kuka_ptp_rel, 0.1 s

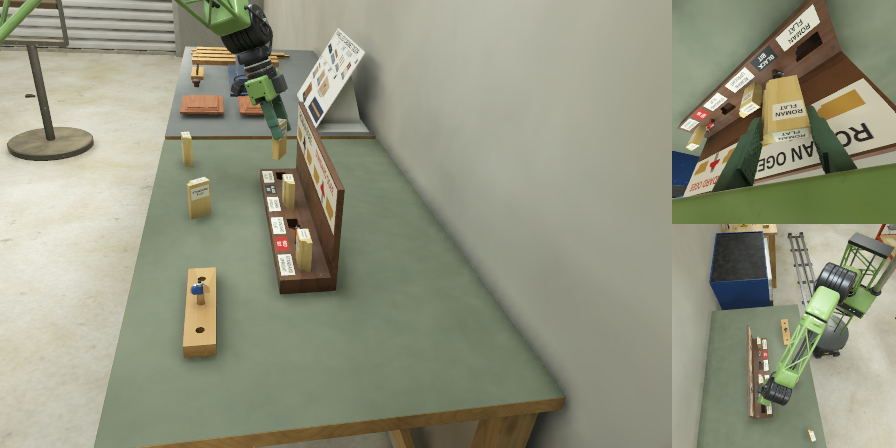R joints -7 51 72 -28 56 90, 1057 23 170, 11 -38 -92, 93 37 -4, 52. Torso joints 688. Camera 136 -706 601, 74 45 -49, 55 -83 7

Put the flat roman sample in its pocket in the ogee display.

PTP_REL {A1 -0.11, A2 0.51, A3 -0.42, A4 0.07, A5 -1.72, A6 -3.62}
GRIP(40.9)
